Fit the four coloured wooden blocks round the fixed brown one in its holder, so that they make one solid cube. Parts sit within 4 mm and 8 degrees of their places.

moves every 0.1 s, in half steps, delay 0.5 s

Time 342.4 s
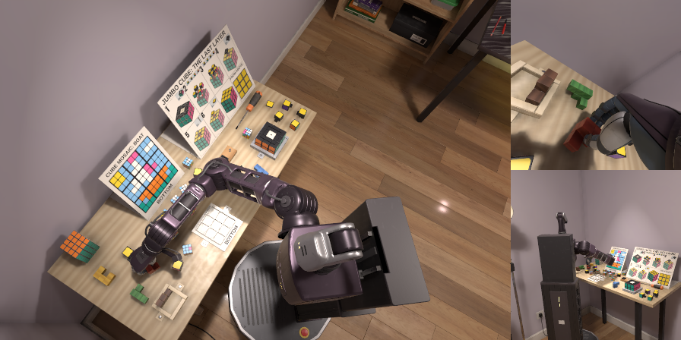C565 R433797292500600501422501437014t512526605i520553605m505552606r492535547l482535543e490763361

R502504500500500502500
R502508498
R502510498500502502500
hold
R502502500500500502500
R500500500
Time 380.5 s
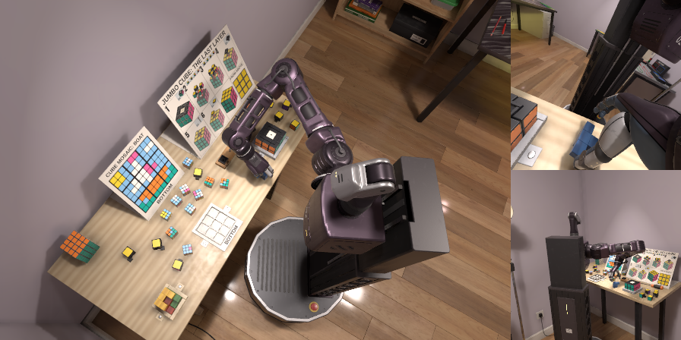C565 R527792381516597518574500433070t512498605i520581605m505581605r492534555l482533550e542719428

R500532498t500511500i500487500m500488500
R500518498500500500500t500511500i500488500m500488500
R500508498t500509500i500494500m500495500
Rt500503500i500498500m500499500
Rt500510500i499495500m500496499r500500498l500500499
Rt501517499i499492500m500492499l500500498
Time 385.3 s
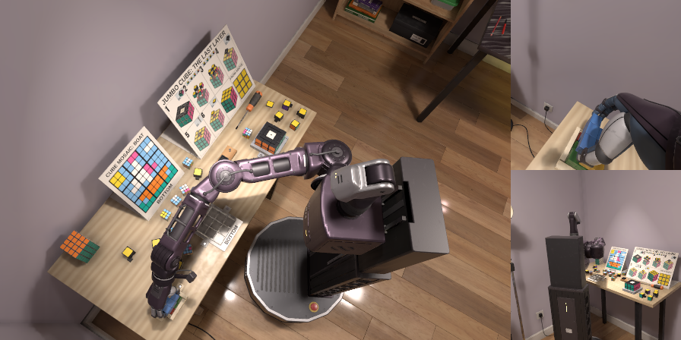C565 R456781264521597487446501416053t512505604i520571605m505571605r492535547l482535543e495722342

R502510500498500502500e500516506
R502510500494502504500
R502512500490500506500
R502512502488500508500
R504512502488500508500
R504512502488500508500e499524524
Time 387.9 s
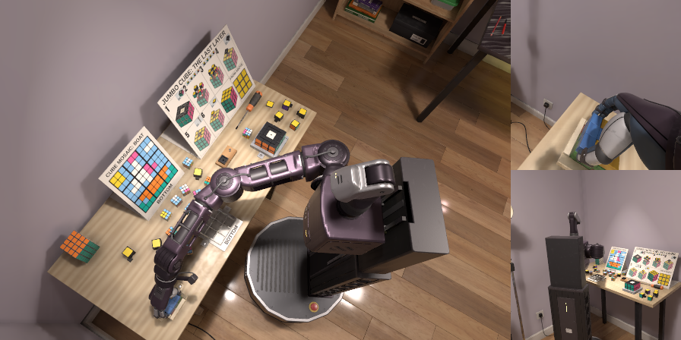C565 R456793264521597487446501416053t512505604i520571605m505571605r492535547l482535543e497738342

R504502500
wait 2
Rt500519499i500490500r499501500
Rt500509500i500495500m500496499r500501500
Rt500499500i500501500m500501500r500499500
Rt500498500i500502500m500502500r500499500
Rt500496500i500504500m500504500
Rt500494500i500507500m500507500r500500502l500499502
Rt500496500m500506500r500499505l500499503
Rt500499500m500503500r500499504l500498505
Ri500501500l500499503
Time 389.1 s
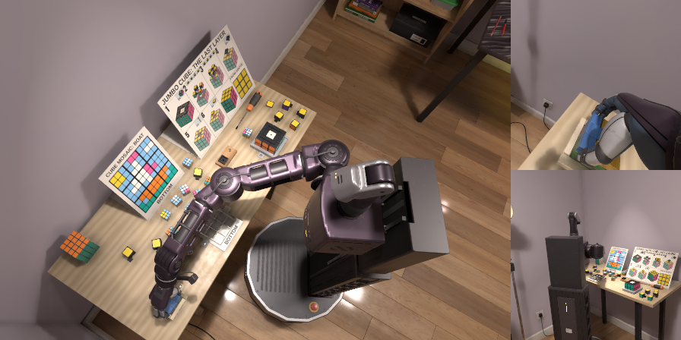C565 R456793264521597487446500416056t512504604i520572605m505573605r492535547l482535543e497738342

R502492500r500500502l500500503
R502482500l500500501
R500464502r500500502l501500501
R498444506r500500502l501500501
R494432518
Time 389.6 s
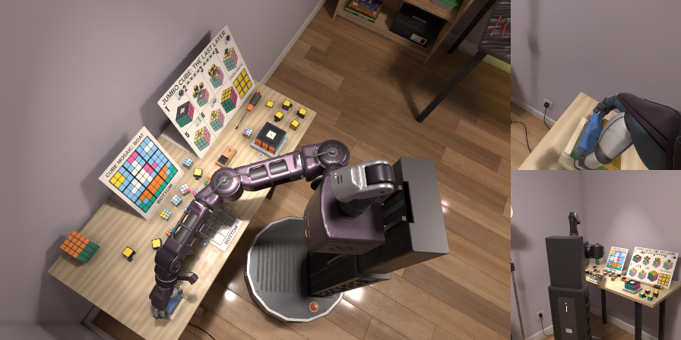C565 R456794264521597488446501416068t512499604i520579605m505579605r492534551l482533546e497738342

R489432532r500500502l500500501
R487442540
R487456538e495470534
R491470528
R494480518l500499501
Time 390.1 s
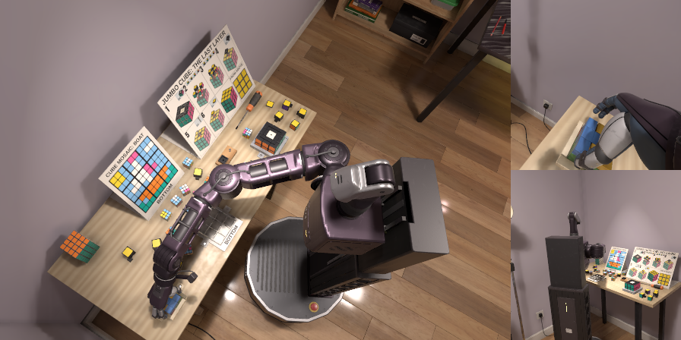C565 R455785265520597488446501416067t512499604i520579605m505579605r492534554l482533549e495733345

R498490508
R500496504
hold
hold
hold
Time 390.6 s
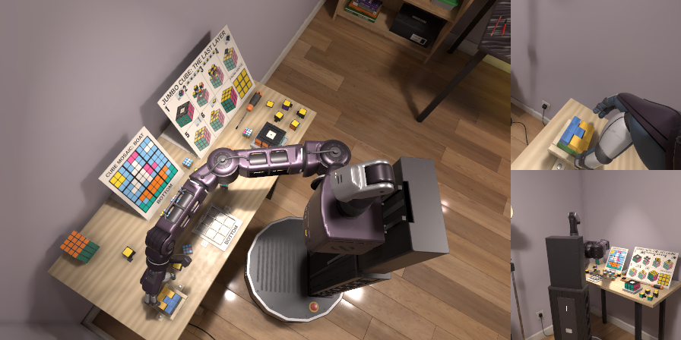C565 R452773273521597487446500416067t512499604i520579605m505579605r492534555l482533549e494726353

hold
hold
hold
hold
hold
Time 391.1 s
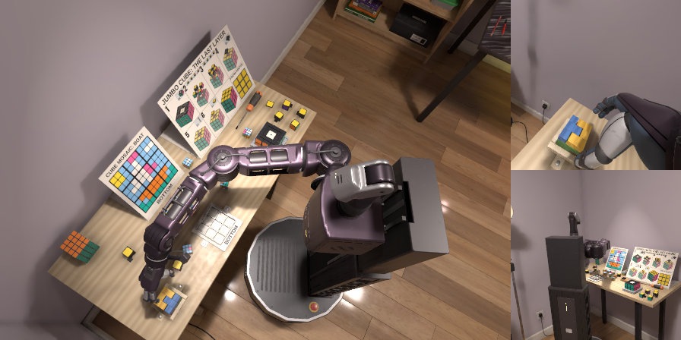C565 R452772274521597487446501416067t512499604i520579605m505579605r492534555l482532550e494726353

hold
hold
hold
hold
hold
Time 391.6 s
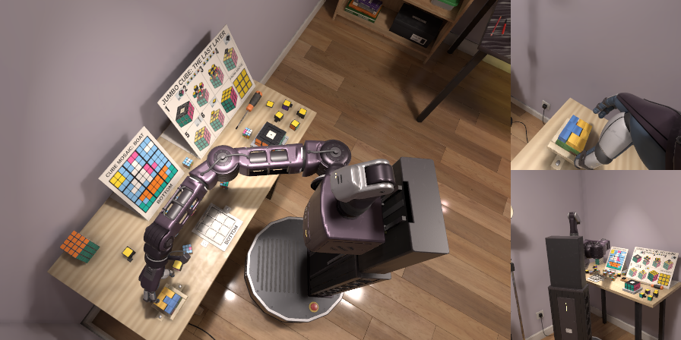C565 R452772274521597488446501416067t512499604i520579605m505579605r492534555l482532550e494726353

done
